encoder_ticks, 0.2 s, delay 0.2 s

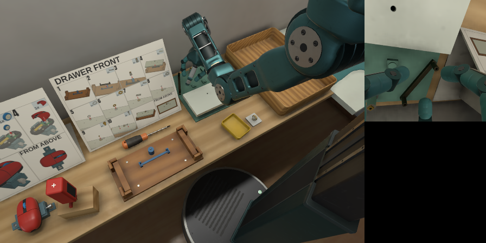R joints 30 23 82 -23 -112 -86, 443 -202 91, 16 27 -95, 65 70 31, 45, tips 0 -31 153, 27 15 153, -27 15 153. Torso joints 720. Base. Camera 103 384 831, 28 -45 -85, -82 -57 3
2389,2315,2981,1789,774,1065,45,0,-31,153,27,15,153,-27,15,153,720,0,0,2048

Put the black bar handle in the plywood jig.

2373,2315,2956,1790,789,1088,21,0,-18,153,15,9,153,-15,9,153,720,0,0,2048
